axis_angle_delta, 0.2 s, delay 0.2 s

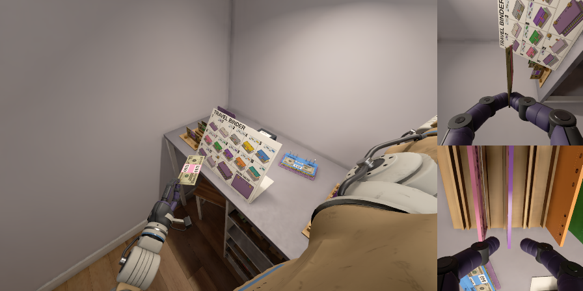R 21 -716 161, 18 8 -98, 1 100 8, 24, tips 0 -21 146, 0 20 146. L 427 -176 227, 66 -75 -4, -7 -2 -100, 0, tips 0 5 144, 0 -6 146. Base. Head -40 39. Camera 78 -60 669, 59 -50 -63, -65 -76 0

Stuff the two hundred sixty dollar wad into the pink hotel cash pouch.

right position: -3.7 -4.4 -2.3; rotation: -0.95 0.28 0.12 5.0; gripper: 2.4; thumb: 0.0 0.0 0.0; index: 0.0 0.0 0.0
left position: 0.0 0.0 0.0; rotation: -0.79 -0.54 0.29 0.2; thumb: 0.0 -2.8 -1.9; index: 0.0 4.1 -3.2
base: 0.0 0.0 0.0
head: 0.1 0.0
